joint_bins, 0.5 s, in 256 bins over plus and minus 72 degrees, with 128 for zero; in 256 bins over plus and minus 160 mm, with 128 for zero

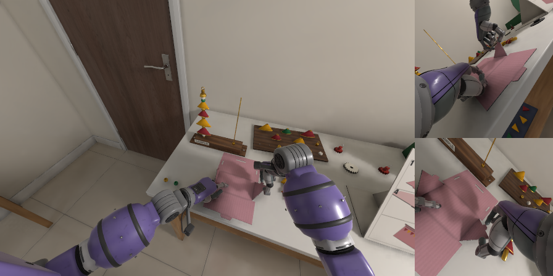R joints 46 14 -25 98 16 -95 21, 485 -114 35, -31 -3 -95, 94 9 -32, 22, tips 16 21 107, 17 71 108, 6 45 63, -10 42 56. L joints 22 32 -36 108 18 -29 9, 433 62 -15, 30 -22 -93, -76 53 -37, 0, tips 33 -78 94, 29 -110 121, 5 -40 64, -10 -38 59. Torso joints 455. Base. Camera 155 19 565, 70 17 -69, 23 -97 0

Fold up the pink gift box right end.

105 138 138 146 134 165 123 85 127 121 129 127 137 129 128 127 133 128 127 132 128 128 128 128 128 128 128 0 128 128 128 128 128 128 128 128 128 128 128 128 128 128 128 128
